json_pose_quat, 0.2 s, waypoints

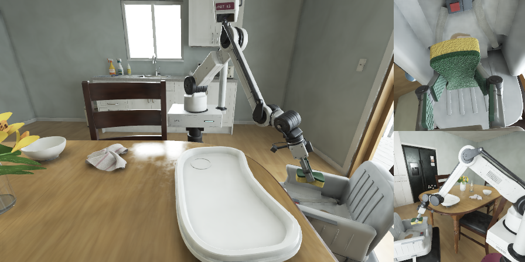R 706 485 727, 22 45 -87, -90 43 0, 42. Camera 1332 12 1163, -93 0 -37, 0 100 2
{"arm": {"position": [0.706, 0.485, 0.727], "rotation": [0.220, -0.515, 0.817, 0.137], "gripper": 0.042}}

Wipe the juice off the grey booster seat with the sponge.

{"arm": {"position": [0.719, 0.518, 0.664], "gripper": 0.039}}
